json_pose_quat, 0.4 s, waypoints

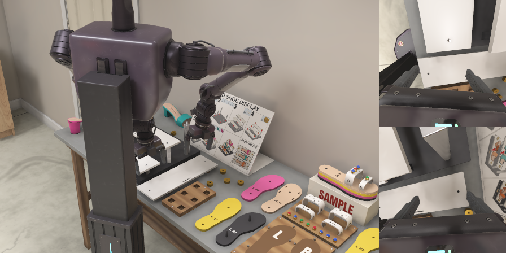R 404 -155 97, -4 15 -99, 76 -64 -13, 110. L 212 -9 104, 10 -8 -99, 76 -63 12, 110. Base. Camera -1193 -585 1106, 84 25 -48, 28 -96 1
{"right": {"position": [0.404, -0.155, 0.097], "rotation": [0.078, -0.905, -0.418, -0.015], "gripper": 0.110}, "left": {"position": [0.212, -0.009, 0.104], "rotation": [0.056, 0.904, 0.424, 0.028], "gripper": 0.110}, "base": [0.000, 0.000, 0.000]}

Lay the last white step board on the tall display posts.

{"right": {"position": [0.407, -0.174, 0.064], "rotation": [0.088, -0.865, -0.494, -0.015]}, "left": {"position": [0.176, -0.036, 0.060], "rotation": [0.059, 0.867, 0.495, 0.033]}}
